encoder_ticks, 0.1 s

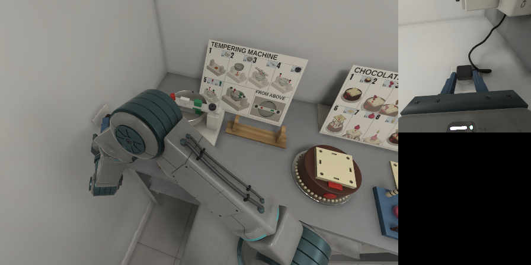R joints -73 55 20 103 50 -88 62, 270 618 170, 85 52 1, 0 1 -100, 39. Torso joints 580. Base. Camera -9 172 720, 53 18 -83, 33 -95 0
1222,2670,2275,3221,2618,1046,2751,39,580,0,0,2048

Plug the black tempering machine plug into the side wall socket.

1224,2677,2271,3204,2600,1064,2750,29,580,0,0,2048
